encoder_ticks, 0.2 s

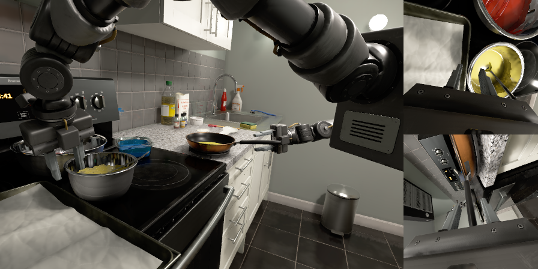R joints 64 18 -97 101 1 0 -23, 453 163 67, 5 99 -15, -10 -14 -99, 46. L joints 36 115 -69 85 -42 30 -70, 248 779 89, 33 -5 -94, 49 -85 21, 38. Torso joints 764. Camera -287 688 291, 91 -36 -23, -35 -93 6
2775,2249,941,3199,2060,2049,1791,46,2462,3362,1262,3018,1570,2393,1256,38,764

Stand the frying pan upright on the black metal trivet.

2784,2315,946,3254,2052,2062,1793,46,2450,3394,1286,3023,1552,2420,1250,38,764
